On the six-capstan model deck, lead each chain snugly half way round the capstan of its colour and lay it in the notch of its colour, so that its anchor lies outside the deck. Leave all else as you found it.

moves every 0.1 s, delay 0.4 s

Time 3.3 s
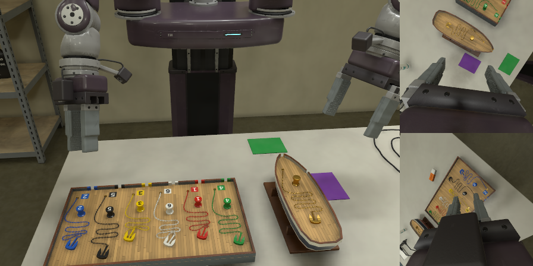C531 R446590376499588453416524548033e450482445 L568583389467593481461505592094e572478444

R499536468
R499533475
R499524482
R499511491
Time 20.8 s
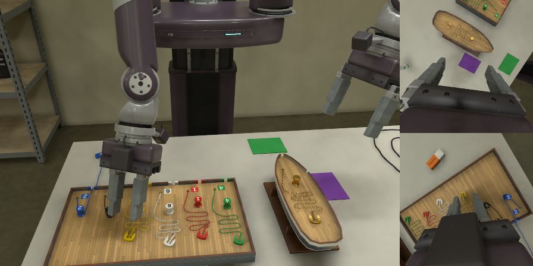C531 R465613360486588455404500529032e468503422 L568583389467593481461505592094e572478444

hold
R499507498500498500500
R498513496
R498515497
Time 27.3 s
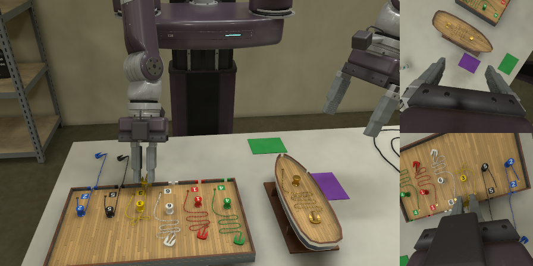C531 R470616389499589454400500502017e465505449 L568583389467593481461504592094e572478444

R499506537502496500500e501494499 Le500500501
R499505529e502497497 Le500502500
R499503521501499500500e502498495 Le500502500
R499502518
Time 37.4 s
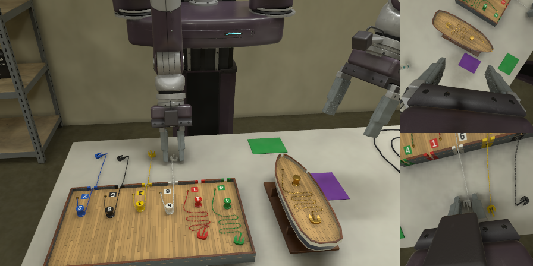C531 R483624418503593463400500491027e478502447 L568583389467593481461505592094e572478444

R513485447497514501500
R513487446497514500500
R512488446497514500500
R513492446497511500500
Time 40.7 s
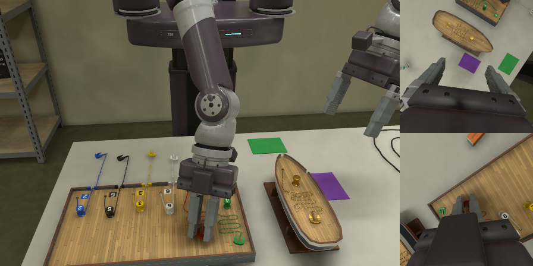C531 R498620354486589457405500531017e488518423 L568583389467593481461505592094e572478444

R501489505
hold
hold
hold
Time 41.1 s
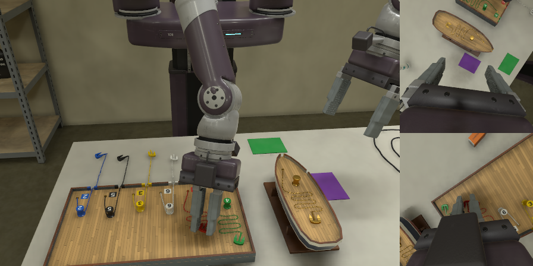C531 R499617355486589457405500530017e489514424 L569583389467593481461504592094e572478444

hold
R499499512
R499499524
R497500538500498500500
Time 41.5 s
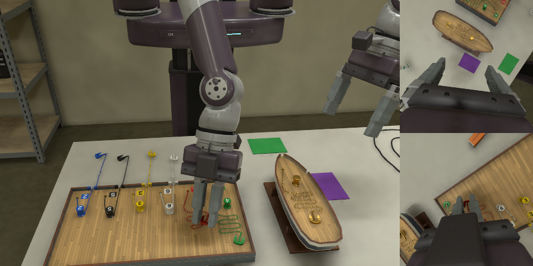C531 R500614356486589457405500531017e489512425 L569583389467593481461504592094e572478444

R494501549501496500500
R492502556502492500500
R491504559503490500500
R492508559504489500500
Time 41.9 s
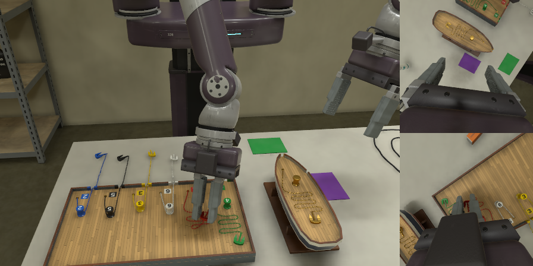C531 R500614360486589456405500530017e490509426 L568583389467593481461504592094e572478444

R495511559504489500500
R497511558503488500500
R498511557503487500500
R500510554503487500500
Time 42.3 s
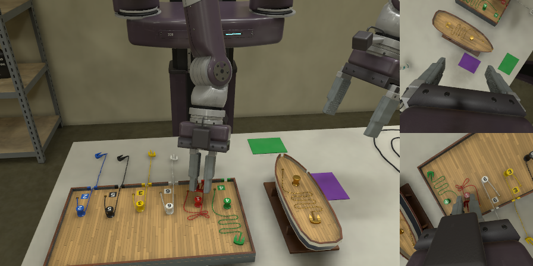C531 R498615378490589456402500522017e490499432 L569583389467593481461504592094e572478444

R500509549503489500500
R499507538503493499500
R499505527502496499500
R499503520
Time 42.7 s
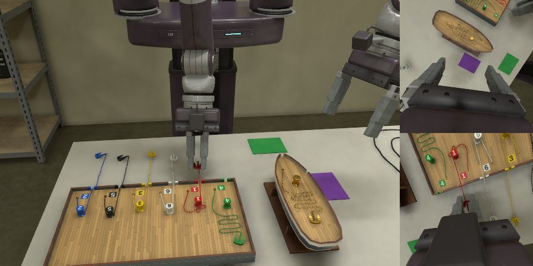C531 R497619405498592460400499503017e491498441 L569583389467593481461504592094e572478444

R499502517
R499501511
hold
hold
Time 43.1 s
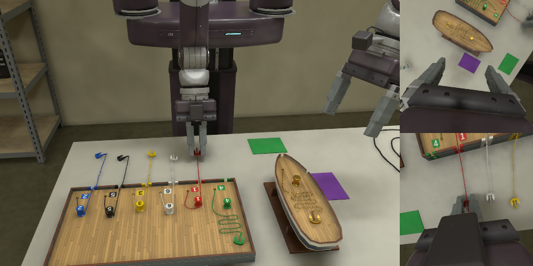C531 R497622421503593463400500492017e493499447 L569583389467593481461504592094e572478444

hold
hold
hold
R499501501
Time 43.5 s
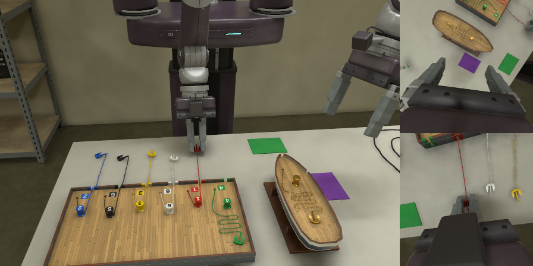C531 R497623426503593463400500491017e495500449 L569583389467593481461505592094e572478444

R499503501
R499503501
R500502501499500500510
hold
R499501501
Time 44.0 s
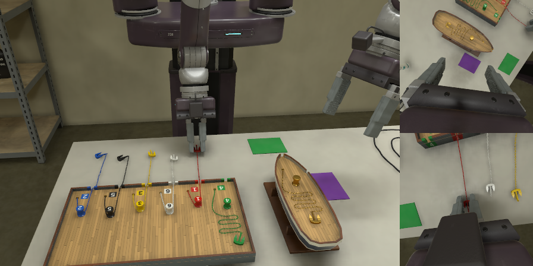C531 R497624426503593463400500491017e495500449 L569583389467593481461505592094e572478444

hold
hold
hold
R499491499
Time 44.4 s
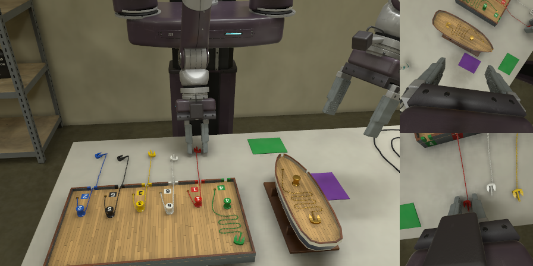C531 R497624426503593462400500491027e495501449 L569583389467593481461505592094e572478444

R500481493
R504479476499505500500
R508483460498510500500
R510486450498513500500
R510486446498513500500
R510487445497513500500
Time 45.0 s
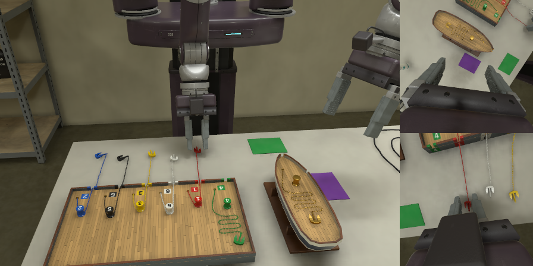C531 R497619424503593462400500492027e494498449 L569583389467593481461504592094e572478444

R511487445496513501500
R511489446497512501500
R511492446497511500500
R512497445498508500500
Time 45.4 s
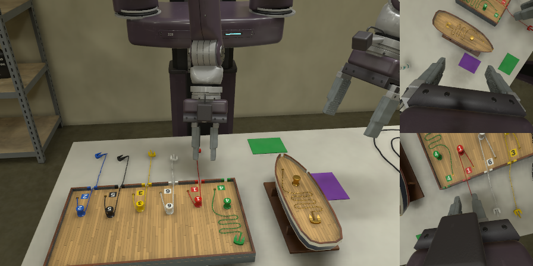C531 R502614402496592460400500510027e494494443 L569583389467593481461505592094e572478444

R513500445498505500500
R514503445498503500500
R513505448498502500500
R510505459499502500500
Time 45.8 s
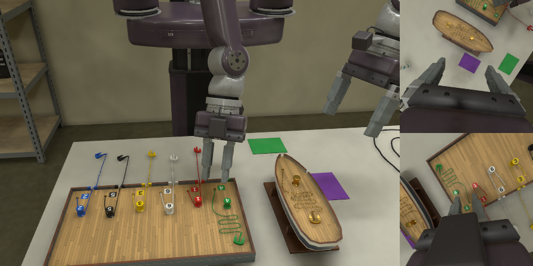C531 R506611382489590458403499525027e496497434 L569583389467593481461505592094e572478444

R507503472
R503501486
R500499495
R499499500
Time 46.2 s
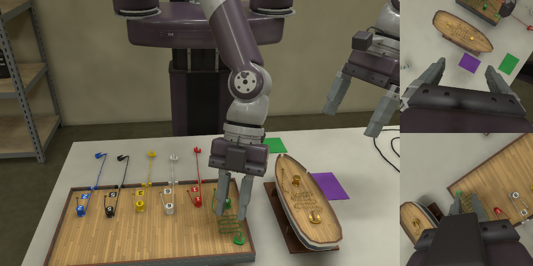C531 R512613356485590458405499532027e496513428 L569583389467593481461505592094e572478444

R499499501499500499500
hold
hold
hold
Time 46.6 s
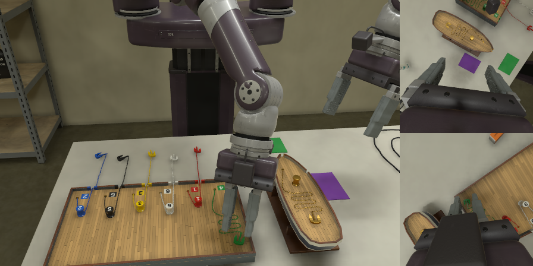C531 R514613350485589458405499532027e495523426 L569583389467593481461505592094e572478445

R497505498
R496512495
R497514496
R499511498
R500507502
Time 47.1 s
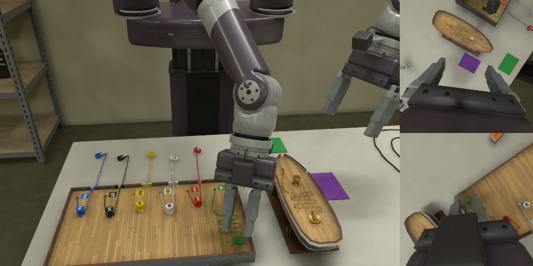C531 R514613350486589457405500532027e495523426 L569583389467593481461504592094e572478444

R500505506
R500502508
R499502511
R499501509
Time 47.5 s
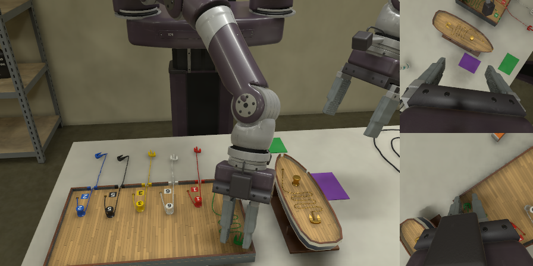C531 R513619348485589457405500533027e494531426 L568583389467593481461504592094e572478444

hold
hold
R500501504501499500485
hold
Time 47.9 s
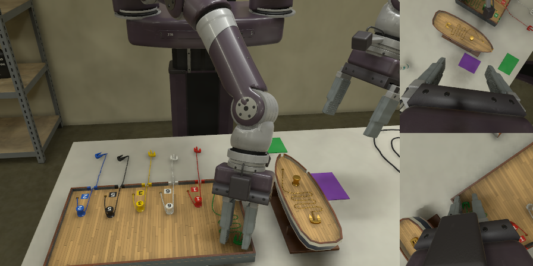C531 R513620350485589457406500533027e495529426 L568583389467593481461504592094e572478444

hold
R499500501
R499499501
R500494503
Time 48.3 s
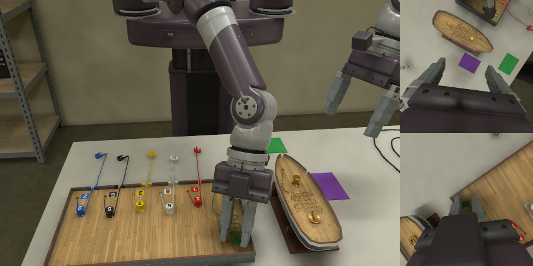C531 R512620351485589457405500533018e495528426 L568583389467593481461505592094e572478444

R501488505
R502483507
R501484507
R500489505
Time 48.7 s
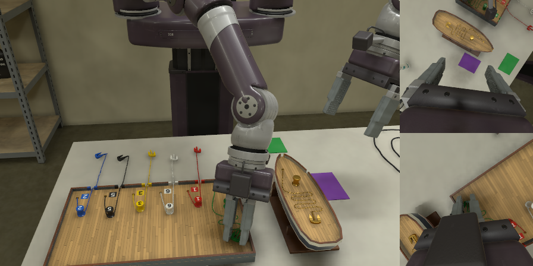C531 R513620352486589457405500532018e495528426 L569583389467593481461504592094e572478444

hold
hold
hold
R499499510
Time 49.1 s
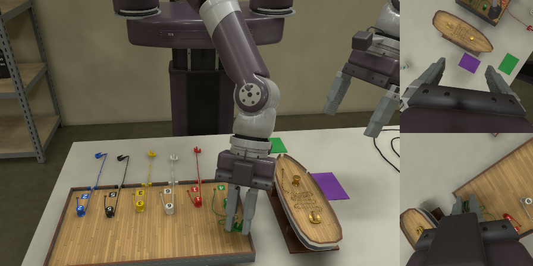C531 R514615354486589457405500532018e496521427 L569583389467593481461504592094e572478444

R497499522
R496499534500498501500
R495500542501495501500
R494501543501490500500
